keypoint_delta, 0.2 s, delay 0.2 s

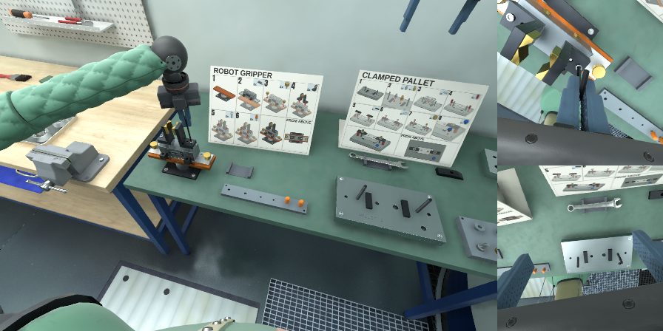R 463 228 657, 0 100 0, 99 0 -15, 110. L -196 473 579, 0 100 0, 99 0 17, 4. Base. Head 8 49. Camera 1556, 0 76 64, 100 0 0

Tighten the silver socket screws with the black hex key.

R500500500 L500501500496500499505500502 E500500
